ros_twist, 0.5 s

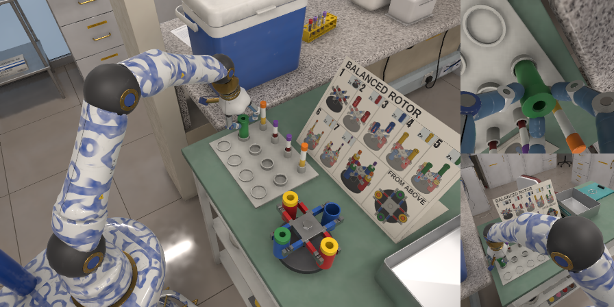R 646 -1 973, 33 0 -95, 95 -1 33, 34, tips 0 -24 146, 22 13 146, -22 13 146. Camera 8 -484 1741, 50 43 -76, 59 -81 -7

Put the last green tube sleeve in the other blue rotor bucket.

twist: {linear: {x: -0.033, y: -0.079, z: 0.091}, angular: {x: -0.01, y: -0.01, z: -0.12}}
gripper: {position: 0.018}
thumb: {thumb_x: 0.000, thumb_y: 0.001, thumb_z: 0.001}
index: {index_x: 0.002, index_y: 0.004, index_z: 0.002}
middle: {middle_x: -0.003, middle_y: 0.003, middle_z: 0.002}
